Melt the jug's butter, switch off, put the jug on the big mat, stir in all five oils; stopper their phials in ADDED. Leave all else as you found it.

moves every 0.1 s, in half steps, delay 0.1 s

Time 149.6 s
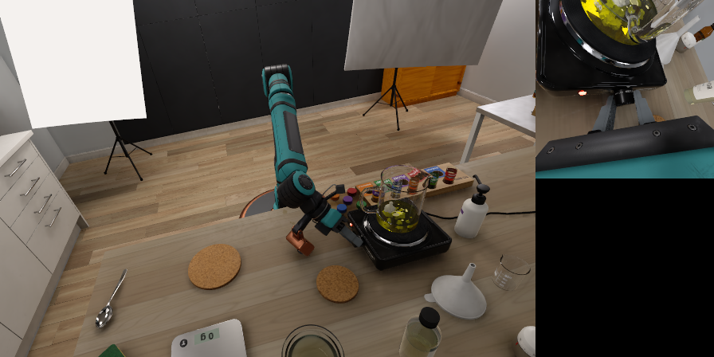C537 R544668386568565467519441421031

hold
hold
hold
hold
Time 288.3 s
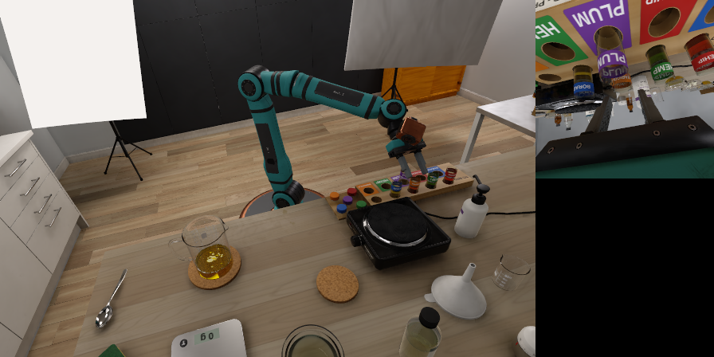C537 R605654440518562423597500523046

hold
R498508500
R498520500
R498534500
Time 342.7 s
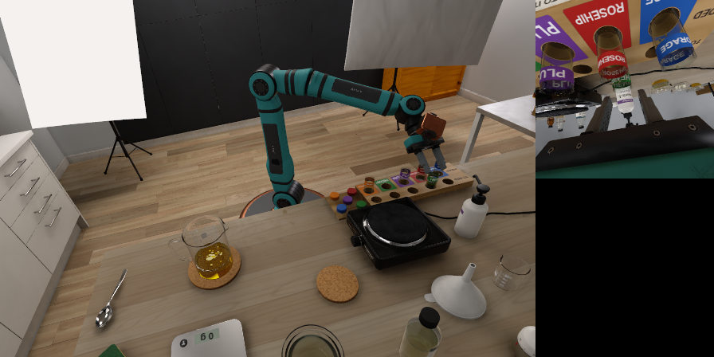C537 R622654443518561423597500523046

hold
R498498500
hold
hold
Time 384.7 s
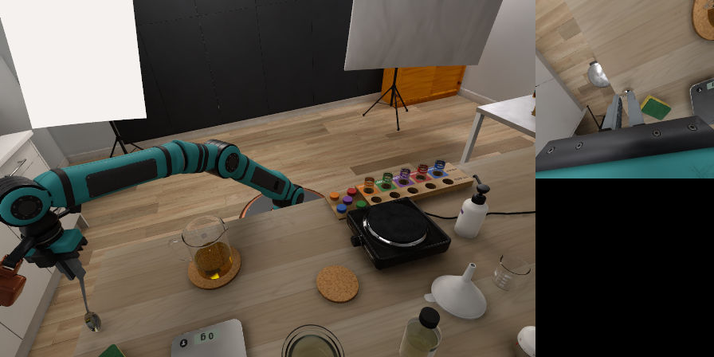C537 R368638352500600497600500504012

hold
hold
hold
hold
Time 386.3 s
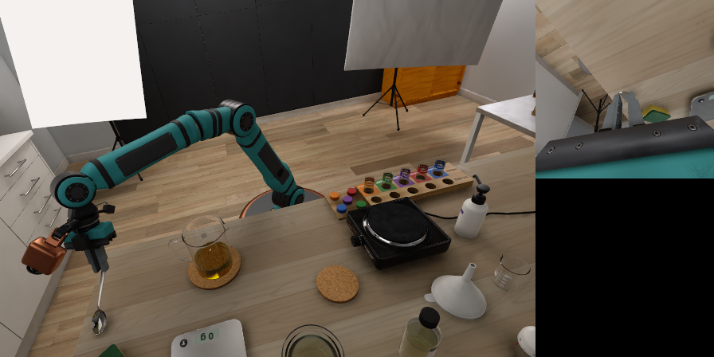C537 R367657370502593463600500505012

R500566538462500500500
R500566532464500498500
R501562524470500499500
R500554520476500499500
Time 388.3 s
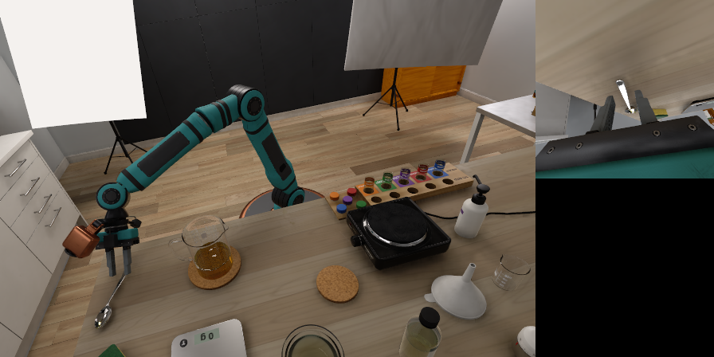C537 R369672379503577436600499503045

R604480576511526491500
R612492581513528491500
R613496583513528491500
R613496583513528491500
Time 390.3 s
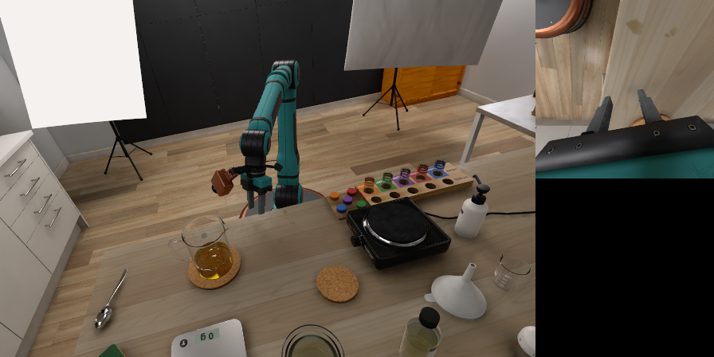C537 R475667429489596476564489424045

R640494508513528487500
R643494502513528487500
R643496498513528487500
R644496494513526487500
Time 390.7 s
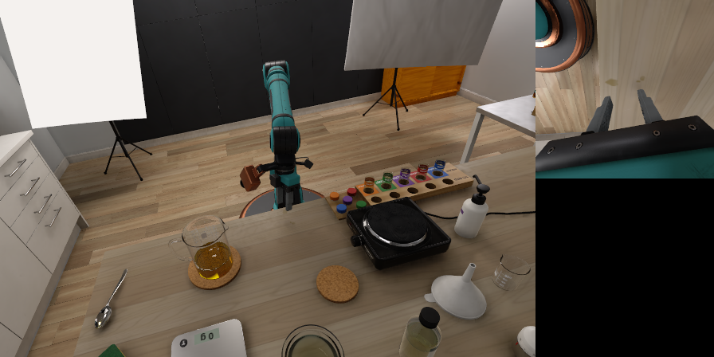C537 R499667431491598485549491413045

R642494492513526487500
R642494492515526488500
R642494492513526487500
R630496492513524489500
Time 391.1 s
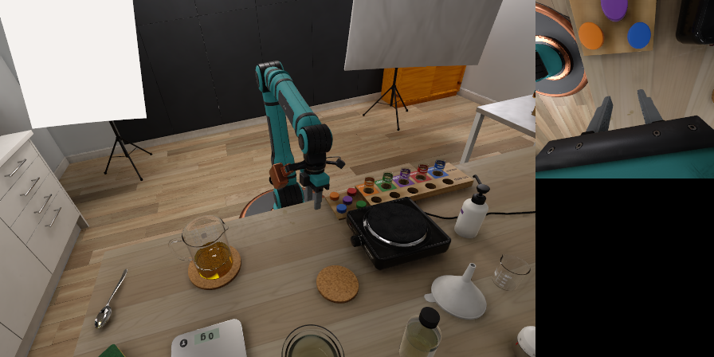C537 R524666429495600494534496406045

R605496494509520491500
R569498496507512493500
R536496498
R514498500502502496500
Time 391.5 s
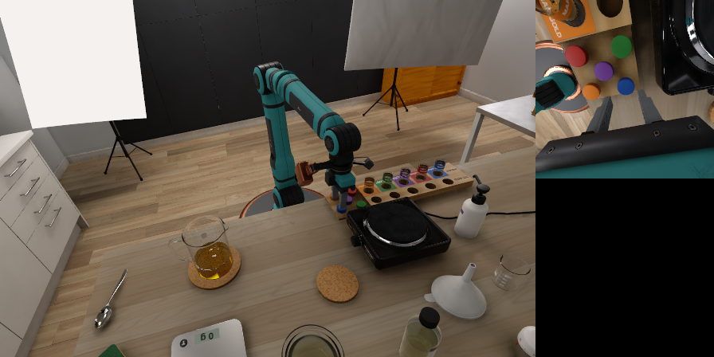C537 R540666428499600499523500403045

hold
R500498500
hold
hold
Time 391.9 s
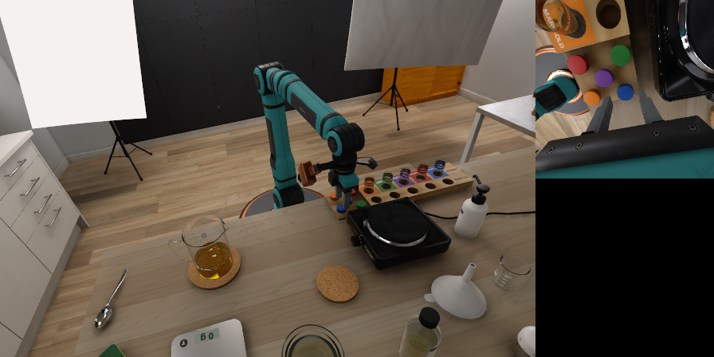C537 R541666428500600500523500403045

hold
hold
hold
hold
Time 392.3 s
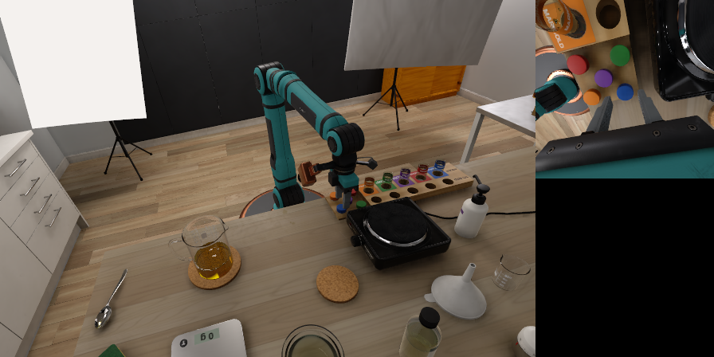C537 R541666428500600500523500403045

hold
R496500502
hold
hold
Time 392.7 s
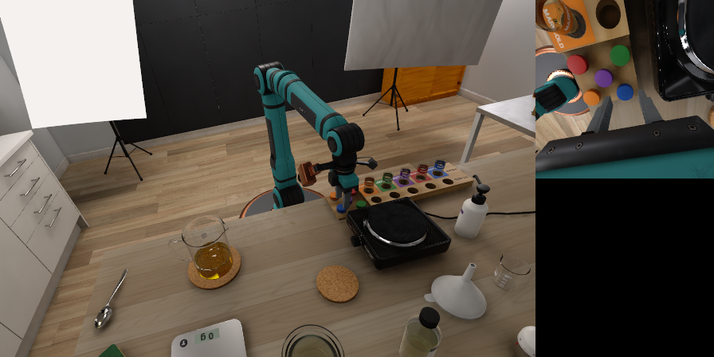C537 R541666428500600500523500403045

hold
hold
R500512502
R498526500
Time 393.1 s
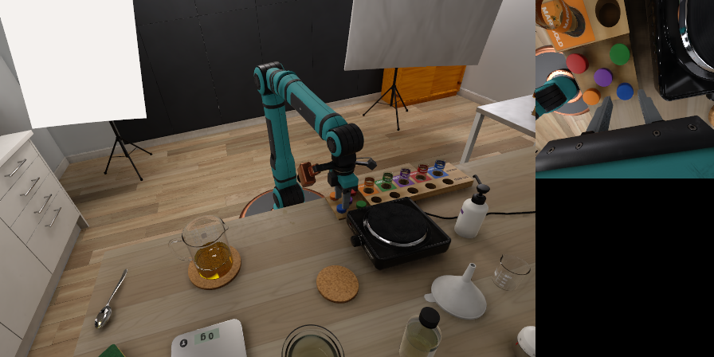C537 R541666428500600500523500403045

R498536500
R498534500
R500522502
hold
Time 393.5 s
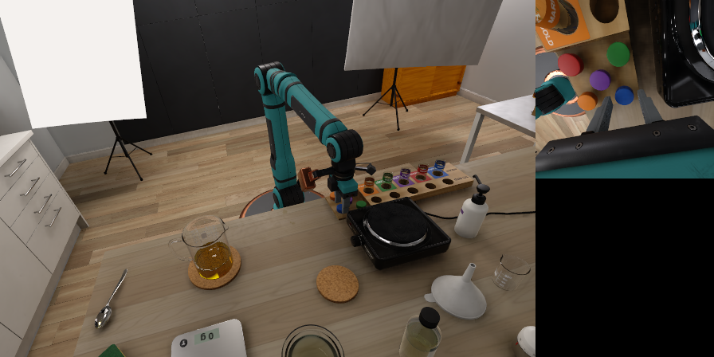C537 R541672428500600500523500403045

R500502502
R500498502500500500460
R500498502500500500460
R500498502500500500463
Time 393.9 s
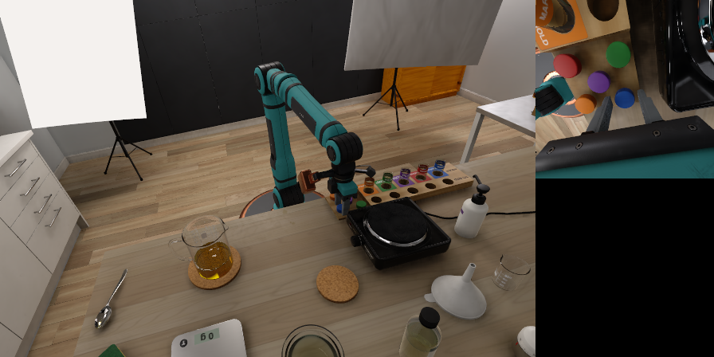C537 R541673428500600500523500403032

hold
R500496502
R500480502
R502458502
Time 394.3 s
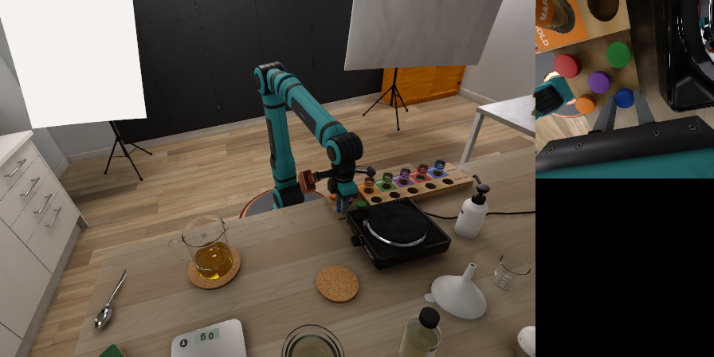C537 R541673428500600500523500403031

R519432508
R542416517
R573422528
R596438537
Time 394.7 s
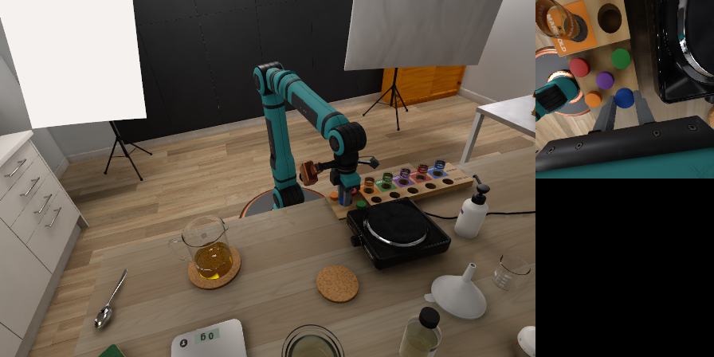C537 R545661429500600500523500403031

R612454543
R618462545
R622468546
R621472548
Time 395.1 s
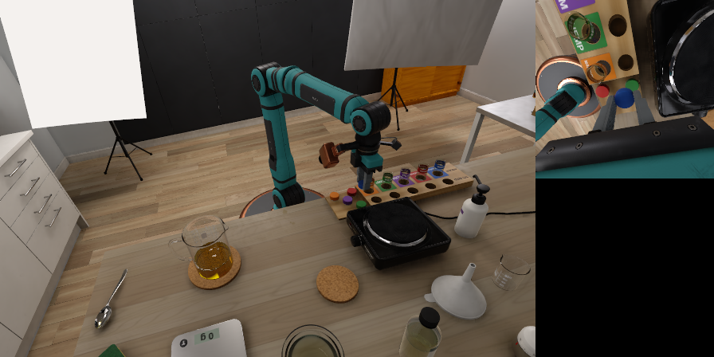C537 R564653436499600500523500403031

R621476548
R621478548
R624484546
R624486546
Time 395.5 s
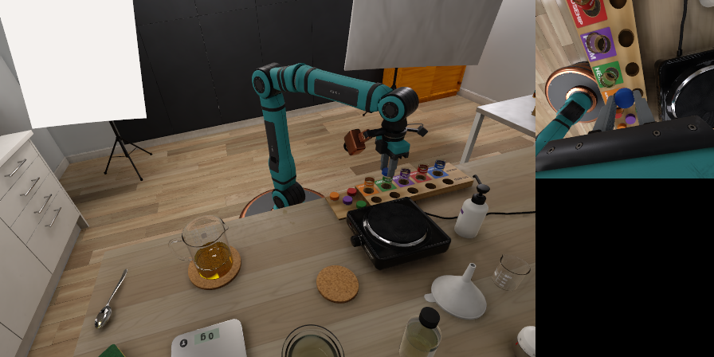C537 R586649444499600500523500403031

R624490546
R623492548
R623498548
R623502548
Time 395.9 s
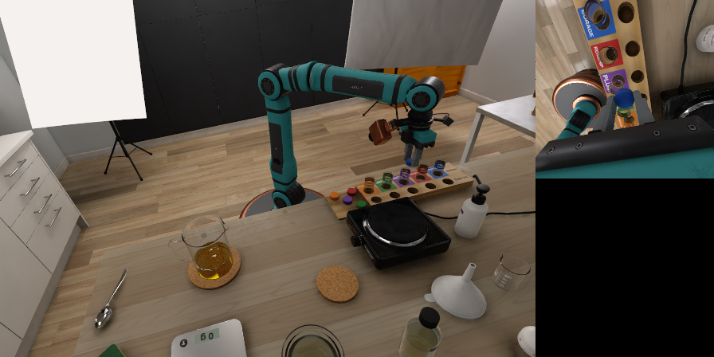C537 R608647452499600500523500403031

R622506546
R618508543
R591518534
R558526525
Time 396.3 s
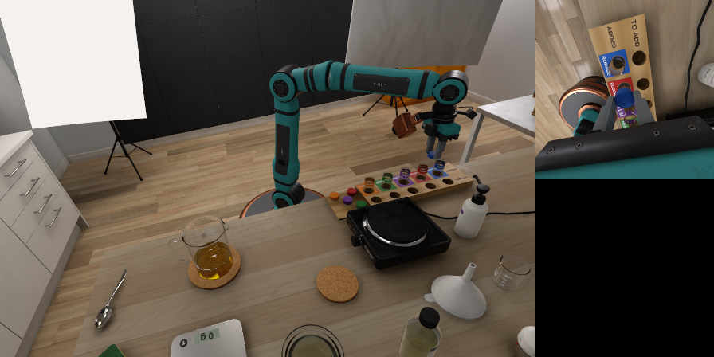C537 R629648459499600500523500403031

R525520513
R508510505
hold
hold
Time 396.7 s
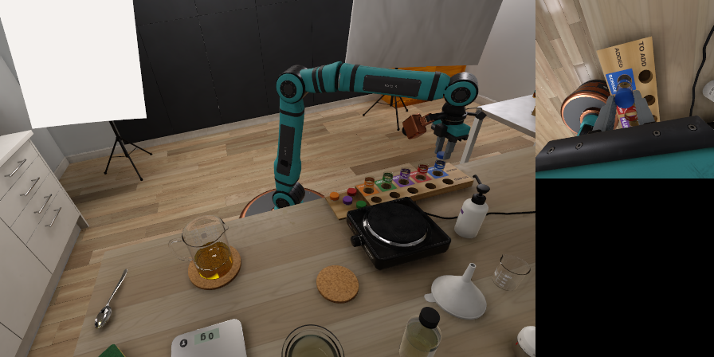C537 R634652462500600500523500403031

hold
hold
hold
hold
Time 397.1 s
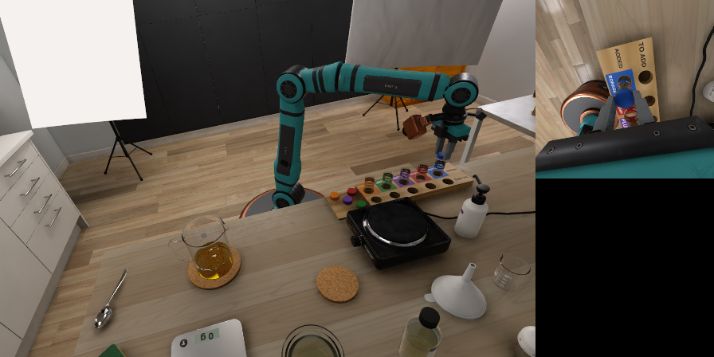C537 R634652462500600500523500403031

hold
hold
hold
R496496502
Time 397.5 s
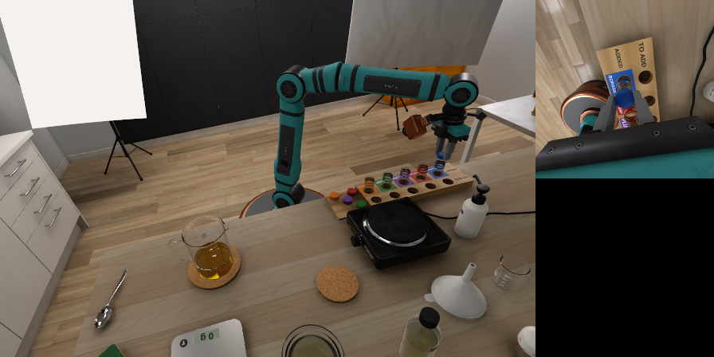C537 R634652462500600500523500403031

hold
hold
hold
R498508502
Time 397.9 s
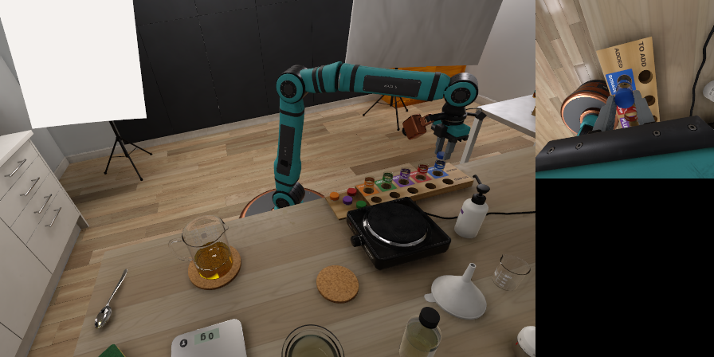C537 R634652462500600500523500403031

R498518504
R498526504
R498528504
R498528502
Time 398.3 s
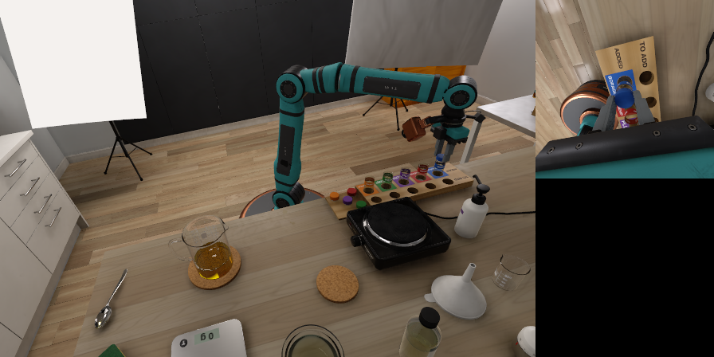C537 R634655462500600500523500403031

R498528502
R500530500
R500526500
R498510502
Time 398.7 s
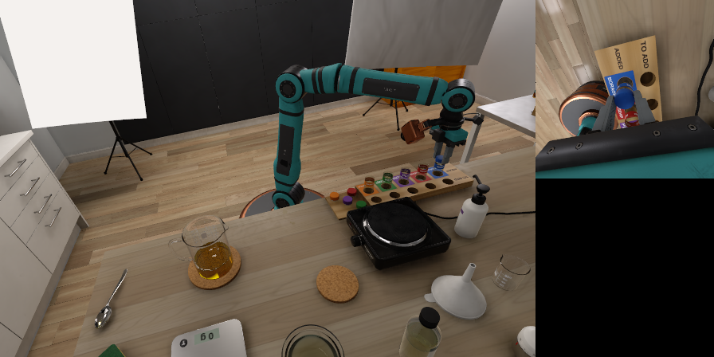C537 R634657462500600500523500403032

R498492502
R498480502
R498468502
R496470502
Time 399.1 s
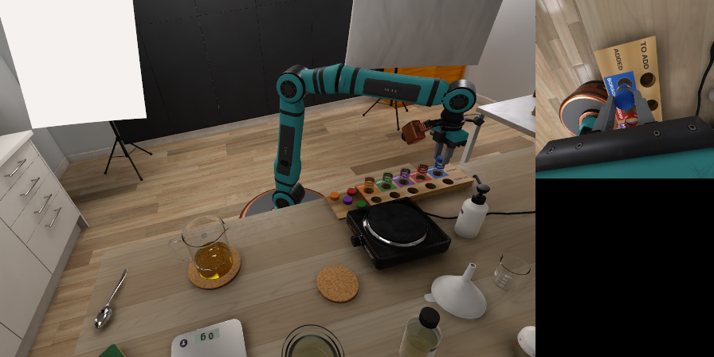C537 R634657462500600500523500403032

hold
hold
hold
R498504502
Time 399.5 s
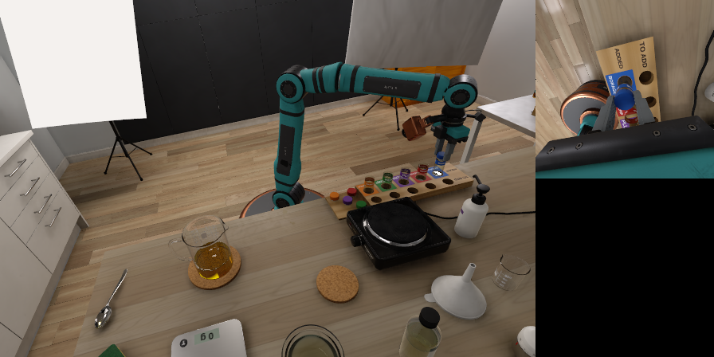C537 R634653462500600500523500403032

R498512502
R498518502
R496518502500500500513
R496512502
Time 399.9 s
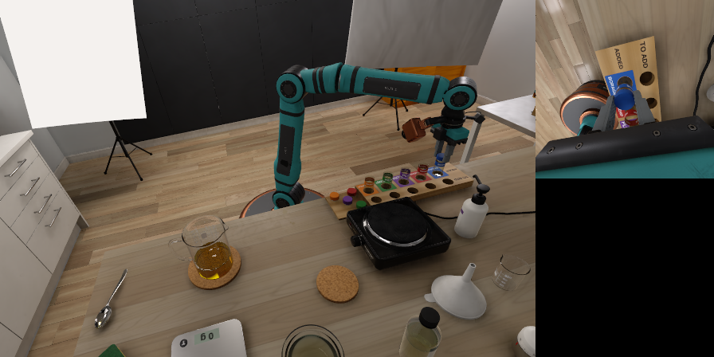C537 R634655462500600500523500403032

hold
hold
R498494502
R498478502
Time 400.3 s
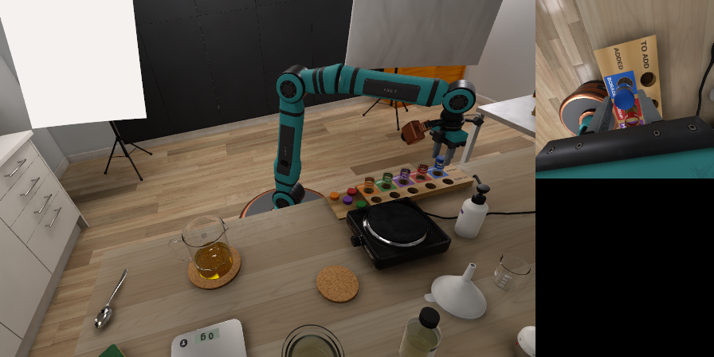C537 R634657462500600500523500403045

R492464501498500498500
R464456494495500493500
R431460488491500489500
R400472481488500485500
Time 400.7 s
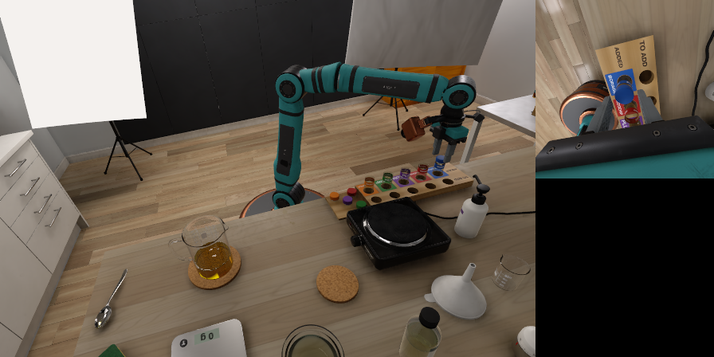C537 R631652461502600499523498403045

R384486477486500484500
R378496476488500485500
R376500476489500489500
R374500478493500493500
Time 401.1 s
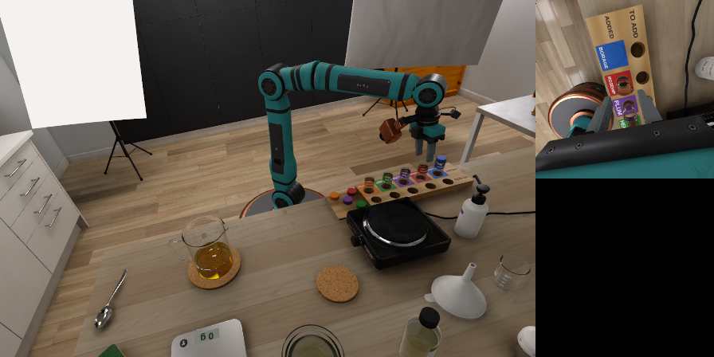C537 R612650457511599492522489403045

R374500478494500495500
R371498480498500500500
R371498482502500504500
R371500482505500509500
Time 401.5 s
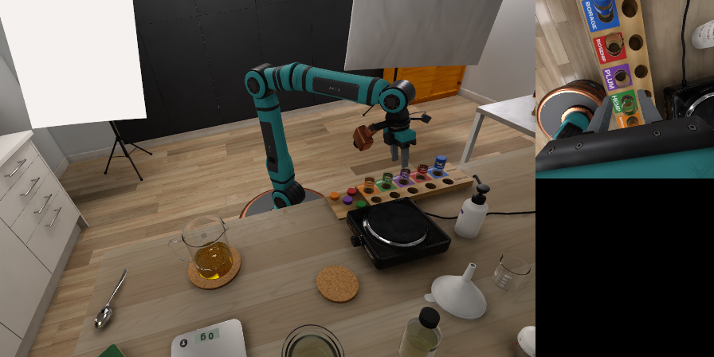C537 R590650453514598489522486403045

R371502482509500513500
R371506482510500515500
R375514484512502517500
R395542488512502515500
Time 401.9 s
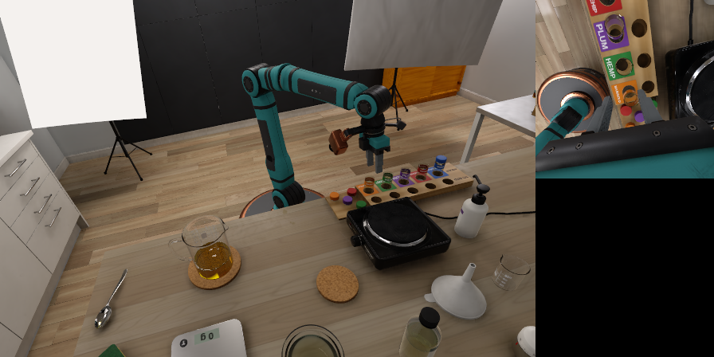C537 R567651450508600494523493403045

R420570491511500513500
R452578495
R478564498501500506500
R494536501
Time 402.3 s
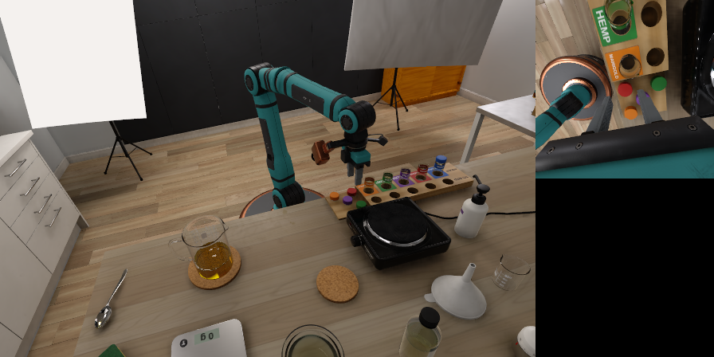C537 R554662448501600500523500403045

R500516502
hold
hold
hold
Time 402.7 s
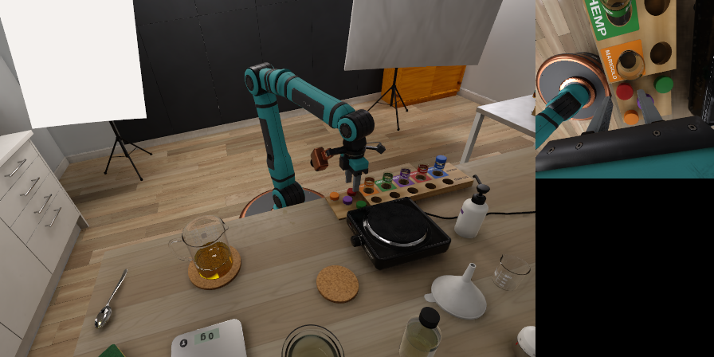C537 R554666448500600500523500403045

hold
hold
hold
hold
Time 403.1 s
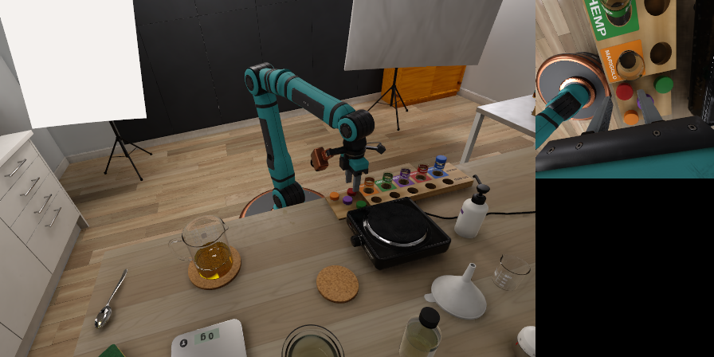C537 R554666448500600500523500403045

hold
hold
hold
hold
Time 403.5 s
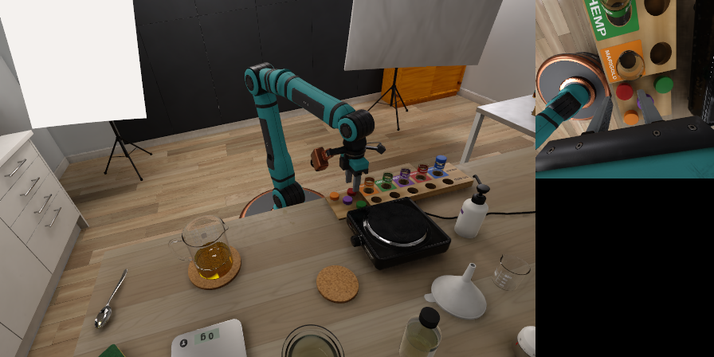C537 R554666448500600500523500403045

R502512502
R502526502
R502538502
R500536502
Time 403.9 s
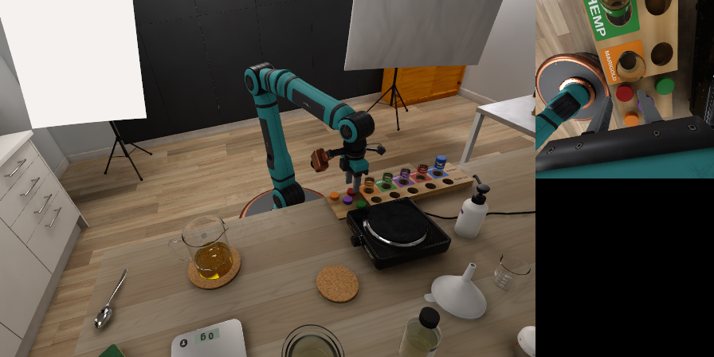C537 R555669448500600500523500403045

R498524502
R498510502
hold
R500498502500500500460
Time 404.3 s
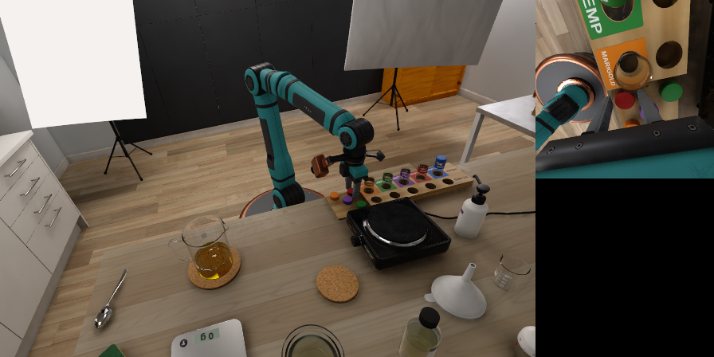C537 R554673448500600500523500403045

R500498502500500500460
R500498502500500500460
hold
R500494502
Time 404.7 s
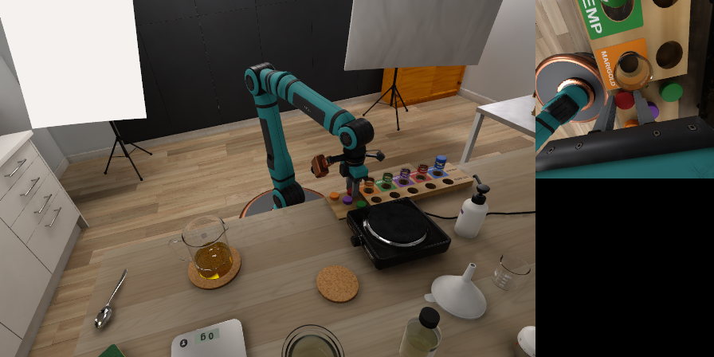C537 R555673448500600500523500403031

R500480502
R500458502
R500424502
R502396502
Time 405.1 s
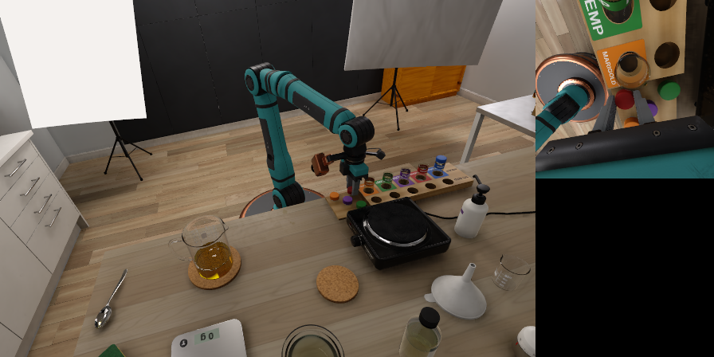C537 R555669448500600500523500403031

R520382504
R543386509
R575408512
R599432517
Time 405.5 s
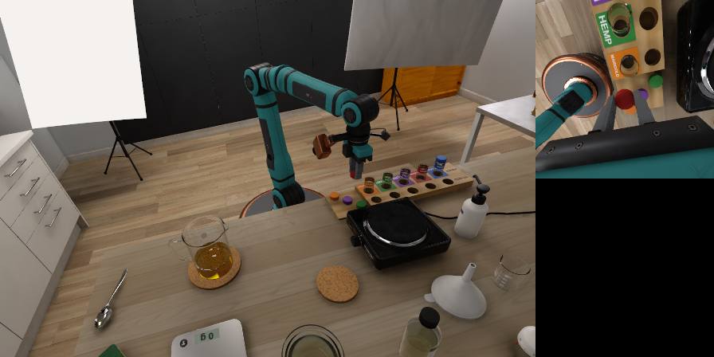C537 R559650449500600499523499403031

R616456521
R624474522
R628490522
R630504523
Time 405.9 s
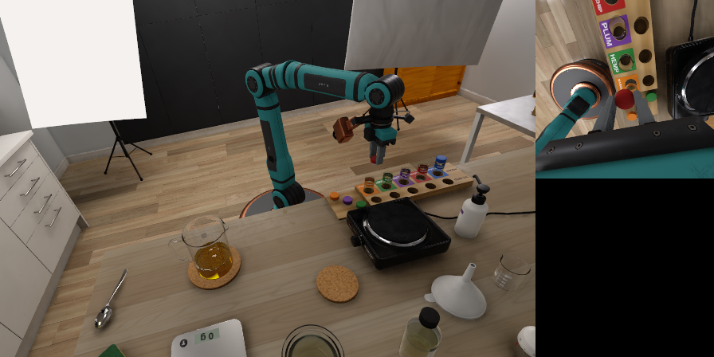C537 R579642452499600499523500403031

R628516522
R626526522
R622538522
R616544521
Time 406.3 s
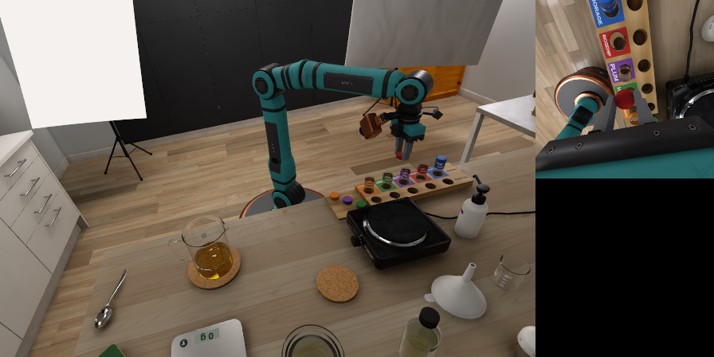C537 R601645455499600499523500403031

R595540519
R569530514
R537514508
R516506504
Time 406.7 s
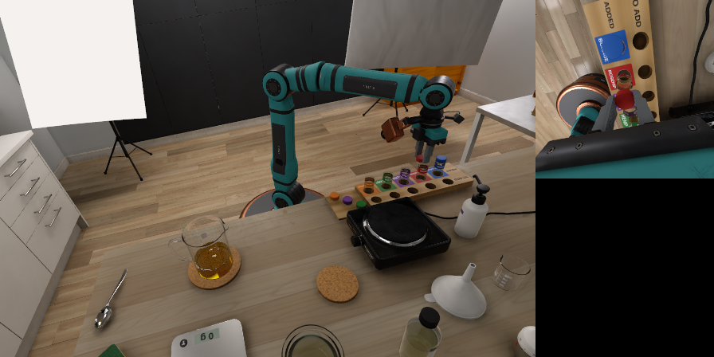C537 R617652458500600500523500403031

hold
hold
hold
hold
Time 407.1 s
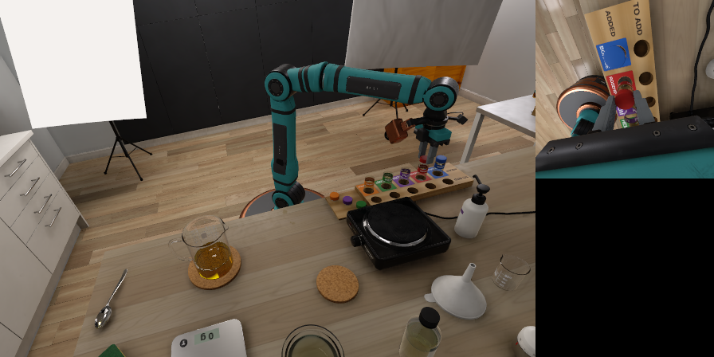C537 R618652458500600500523500403031

hold
hold
hold
hold
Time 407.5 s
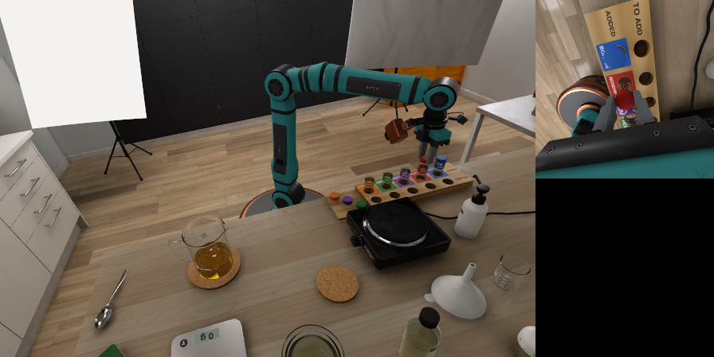C537 R618652458500600500523500403031

hold
R496496502
hold
hold
